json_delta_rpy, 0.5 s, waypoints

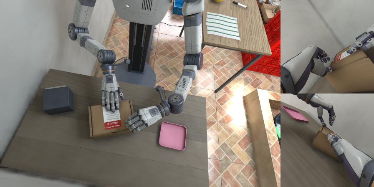R 508 -46 828, 36 15 -92, 88 28 39, 32, tips 55 104 75, 27 145 95, 5 156 99, -17 147 95, -40 124 84. L 644 63 907, 42 -62 -66, -38 55 -75, 21, tips 16 -28 124, 21 -64 126, 4 -64 125, -13 -65 122, -27 -67 109. Base. Camera 819 74 1583, -44 1 -90, -16 98 9

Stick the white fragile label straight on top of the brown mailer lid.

{"right": {"position": {"x": -8.2, "y": 7.9, "z": 47.3}, "rotation": {"roll": -0.3, "pitch": 2.1, "yaw": -0.4}, "grip": 0.29, "thumb": {"thumb_x": 1.4, "thumb_y": -0.3, "thumb_z": -0.1}, "index": {"index_x": -0.9, "index_y": -2.0, "index_z": 2.9}, "middle": {"middle_x": -0.1, "middle_y": -4.9, "middle_z": 5.3}, "ring": {"ring_x": -1.1, "ring_y": -6.0, "ring_z": 6.8}, "little": {"little_x": -0.2, "little_y": -1.8, "little_z": 2.1}}, "left": {"position": {"x": -23.4, "y": 14.7, "z": 43.3}, "rotation": {"roll": 0.4, "pitch": 0.6, "yaw": 0.1}, "grip": 0.35, "thumb": {"thumb_x": -1.8, "thumb_y": 9.3, "thumb_z": 1.6}, "index": {"index_x": 0.0, "index_y": 0.9, "index_z": -0.5}, "middle": {"middle_x": 0.0, "middle_y": -0.2, "middle_z": 0.0}, "ring": {"ring_x": 0.0, "ring_y": 0.1, "ring_z": 0.0}, "little": {"little_x": 0.1, "little_y": 0.1, "little_z": 0.0}}, "base": {"forward": -0.3, "left": 0.0, "turn_left": 0.0}}
